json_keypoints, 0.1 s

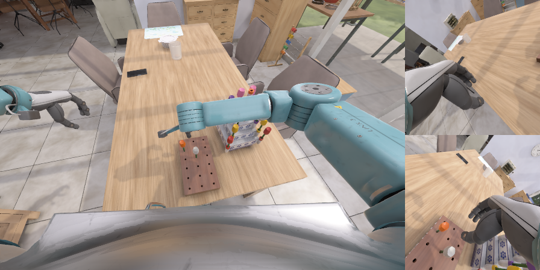R 431 46 216, -1 -1 -100, 99 14 -1, 39, tips 15 20 124, 21 73 125, 4 74 126. L 419 401 318, 0 0 -100, -99 10 0, 41, tips 15 -19 124, 21 -75 126, 4 -75 125. Base. Head -2 57. Camera 112 -2 671, 54 -2 -84, -4 -100 0
{"right": {"points": [432.7, 46.6, 336.1, 402.5, 41.5, 216.4, 460.5, 49.5, 215.8], "thumb": [15.4, 19.8, 124.1], "index": [21.3, 73.2, 125.2], "middle": [3.9, 73.6, 125.7]}, "left": {"points": [418.5, 400.6, 438.1, 388.1, 403.9, 318.0, 449.1, 397.7, 318.1], "thumb": [14.7, -18.9, 124.0], "index": [21.1, -75.4, 125.6], "middle": [3.8, -75.2, 125.4]}, "base": [0.0, 0.0, 0.000], "head": [-0.035, 0.999]}

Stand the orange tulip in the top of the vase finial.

{"right": {"points": [425.6, 70.0, 301.1, 396.8, 64.1, 181.1, 454.2, 75.6, 181.1], "thumb": [15.2, 19.6, 124.0], "index": [21.1, 72.5, 125.1], "middle": [4.0, 73.7, 125.7]}, "left": {"points": [418.6, 400.6, 438.6, 388.0, 403.9, 318.6, 449.6, 397.6, 318.7], "thumb": [14.8, -18.7, 124.0], "index": [21.0, -76.0, 125.5], "middle": [3.8, -75.9, 125.3]}, "base": [-0.1, 0.2, 0.000]}
